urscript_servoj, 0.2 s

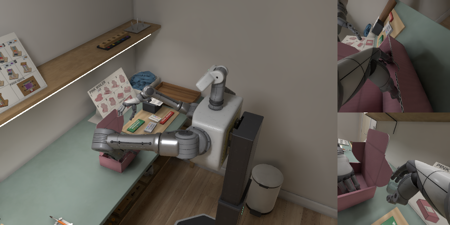R joints 30 29 -10 94 70 -66 -15, 705 -187 978, 5 44 -89, 72 61 34, 50, tips 13 18 134, 25 84 135, 6 84 136, -11 85 131. L joints 80 32 -123 88 -20 -12 93, 606 -17 837, 29 2 -96, -20 98 -4, 104, tips 9 11 133, 25 -112 135, 7 -114 135, -12 -114 131. Torso joints 812. Base. Camera -267 1144 2171, 36 -73 -58, -89 -46 2
servoj([0.5218, 0.5091, -0.1661, 1.6426, 1.2159, -1.1535, -0.2674]) # right
rq_move(132) # right
set_thumb([0.013, 0.018, 0.134]) # right
set_index([0.025, 0.084, 0.135]) # right
set_middle([0.006, 0.084, 0.136]) # right
set_ring([-0.011, 0.085, 0.131]) # right
servoj([1.3988, 0.5552, -2.1495, 1.5315, -0.3507, -0.2091, 1.6205]) # left
rq_move(0) # left
set_thumb([0.009, 0.011, 0.133]) # left
set_index([0.025, -0.112, 0.135]) # left
set_middle([0.007, -0.114, 0.135]) # left
set_ring([-0.012, -0.114, 0.131]) # left
set_torso([0.812])
set_base([0.000, 0.000, 0.0000])

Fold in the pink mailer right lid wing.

servoj([0.5218, 0.5017, -0.1746, 1.6503, 1.2040, -1.1502, -0.2554]) # right
set_middle([0.006, 0.084, 0.135]) # right
servoj([1.3694, 0.5495, -2.1341, 1.5053, -0.3604, -0.2034, 1.6087]) # left
set_thumb([0.009, 0.010, 0.133]) # left
set_index([0.025, -0.113, 0.135]) # left
set_middle([0.007, -0.113, 0.135]) # left
set_base([0.000, 0.000, 0.0002])
